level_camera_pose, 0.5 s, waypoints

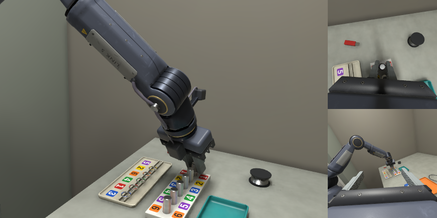R -260 33 195, 54 7 84, 80 24 -54, 110. L 91 307 624, 34 85 40, 76 0 -66, 19. Camera 341, 2 27 96, 100 -6 0
R435508299554507584580524446110 L523577406534585540576500434019

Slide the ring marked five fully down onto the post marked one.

L523579406535585540575500434034
